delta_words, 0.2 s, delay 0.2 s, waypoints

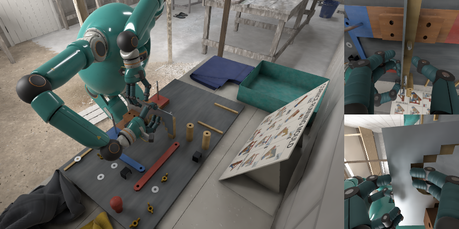R -69 559 630, 60 0 80, 0 100 0, 33, tips 0 -26 130, 12 22 131, -12 26 131. L -134 541 677, 11 97 -20, 61 9 79, 31, tips 0 28 146, 12 -20 147, -12 -20 147. Base. Camera 686, -1 67 74, 100 2 0

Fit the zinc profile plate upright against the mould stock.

R down 10 away 1 tipleft 1 close 14t500520489i500483491m500483493 L right 30 up 43 away 37 tipaway 1 cw 6 open 10t500502500i500491500m500492500 B500500500
